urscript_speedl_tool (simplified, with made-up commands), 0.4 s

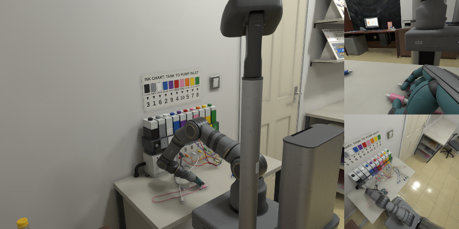R 114 682 1154, 65 66 37, 49 0 -87, 11, tips 15 23 90, 14 56 92, 5 37 62. Base. Camera 696, -1 26 96, 100 5 0

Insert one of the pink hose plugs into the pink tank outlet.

speedl(in_tool([-0.013, -0.001, 0.017, 0.00, 0.00, 0.00]), a=5)
rq_move(219)
set_thumb([0.000, 0.000, 0.000])
set_index([0.000, 0.000, 0.000])
set_middle([0.000, 0.000, 0.000])
set_base([0.000, 0.000, 0.000])
